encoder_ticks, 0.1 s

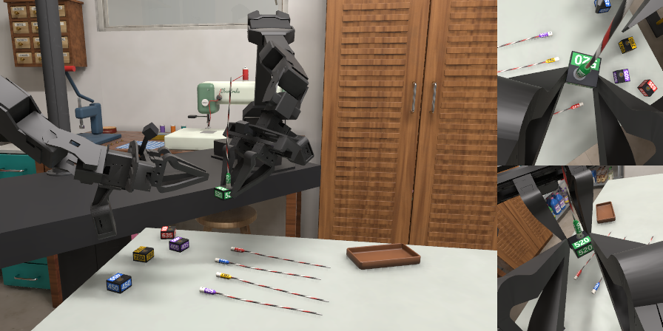R joints 44 30 97 126 31 42, 443 24 951, 33 90 -28, 94 -34 -1, 20. L joints 34 30 79 37 56 107, 454 78 923, -4 -58 -81, -100 1 3, 24. Camera 964 -298 1108, -76 61 -23, 63 78 0
2553,2395,3149,3484,2402,2529,20,2439,2393,2950,2469,2690,3265,24

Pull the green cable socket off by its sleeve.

2559,2422,3116,3492,2410,2526,19,2438,2392,2950,2469,2690,3265,14
